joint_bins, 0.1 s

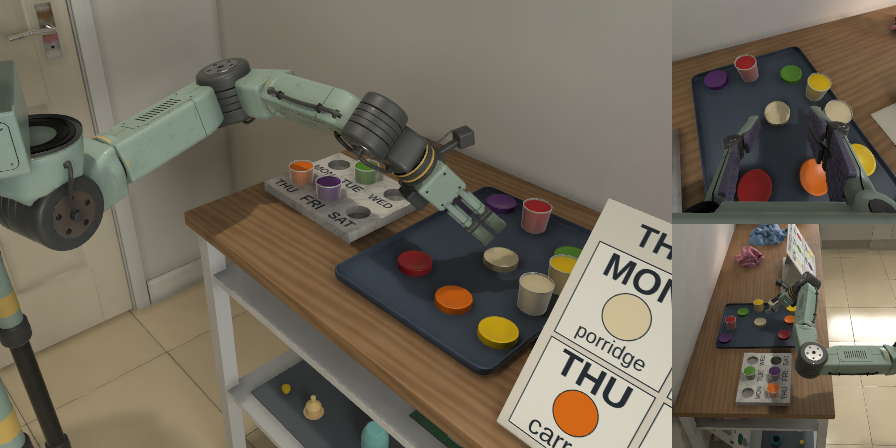R joints -35 98 78 111 -59 -83 108, 819 -182 115, 71 -7 -70, -9 -100 0, 60. Torso joints 618. Base. Camera 293 -852 629, 33 77 -54, 92 -40 0

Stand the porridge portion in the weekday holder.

138 128 129 118 128 134 134 127 127 128 128 128
